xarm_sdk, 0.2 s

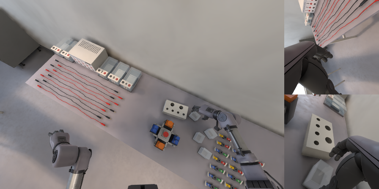R 364 -426 90, 0 0 -100, 73 69 0, 74, tips 15 2 124, 25 91 125, 5 91 126, -11 40 66, -27 37 59. L 189 448 262, -34 69 -63, -94 -21 27, 96, tips 15 12 123, 26 -105 124, 5 -106 125, -16 -106 122, -40 -102 103. Base. Camera 216 -2 917, 36 -1 -93, -3 -100 0
right.set_servo_cartesian([363.5, -426.4, 89.7, -179.9, 0.2, 133.4])
right.set_gripper_position(653)
right.move_thumb(15.0, 2.1, 124.5)
right.move_index(24.5, 90.7, 125.4)
right.move_middle(5.0, 90.9, 125.5)
right.move_ring(-11.3, 39.8, 66.0)
right.move_little(-27.0, 37.4, 59.2)
left.set_servo_cartesian([188.9, 448.4, 261.6, 156.7, 46.3, -94.5])
left.set_gripper_position(850)
left.move_thumb(15.0, 12.0, 123.1)
left.move_index(25.9, -105.5, 124.4)
left.move_middle(5.0, -106.2, 125.3)
left.move_ring(-16.1, -106.4, 121.7)
left.move_little(-39.7, -102.0, 103.2)
base.move(0.0, 0.0, 0.0)

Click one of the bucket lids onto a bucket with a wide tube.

right.set_servo_cartesian([363.5, -426.4, 71.7, -180.0, 0.2, 133.6])
right.set_gripper_position(654)
right.move_thumb(15.2, 2.7, 124.4)
right.move_index(24.5, 90.9, 125.3)
right.move_middle(5.0, 91.1, 125.6)
right.move_ring(-11.3, 39.8, 66.1)
right.move_little(-27.3, 37.3, 59.3)
left.set_servo_cartesian([188.9, 448.6, 261.9, 156.7, 46.3, -94.5])
base.move(0.0, -0.1, 0.0)
